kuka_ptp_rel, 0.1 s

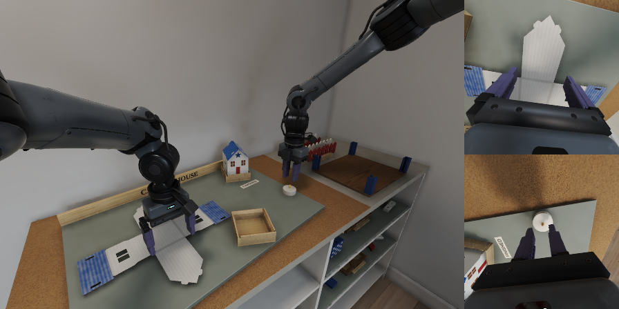R joints 76 30 -126 62 -46 7 32, 535 -320 84, 0 0 -100, -99 -11 0, 30. L joints 52 22 -78 64 -69 -29 128, 490 151 77, 0 0 -100, -9 100 0, 94. Torso joints 770. Camera 69 248 476, 77 -51 -40, -55 -83 0

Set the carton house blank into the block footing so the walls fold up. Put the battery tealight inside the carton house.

R: PTP_REL {A1 -0.89, A2 -0.57, A3 -0.03, A4 -1.90, A5 0.51, A6 1.12, A7 -0.72}
L: PTP_REL {A1 -0.41, A2 -0.68, A3 -0.32, A4 -1.58, A5 1.25, A6 0.16, A7 -1.17}
